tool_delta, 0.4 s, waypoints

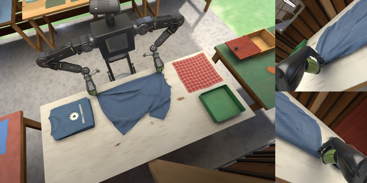R -417 1110 514, 11 95 -30, 34 -32 -89, 0, tips 15 50 120, 23 58 127, 3 51 125, -12 47 122, -28 49 109. L 149 1111 734, 11 95 -29, -34 31 89, 0, tips 15 -37 125, 21 -51 126, 8 -52 126, -12 -47 122, -28 -49 110. Base. Camera 1138, -4 90 43, 100 4 0

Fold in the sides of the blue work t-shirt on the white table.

R499501502500500500500t504525485i496474488m502491495r500500500l500500500 L499498501500500500500t505460479i497522489m496514492r500500500l500499500
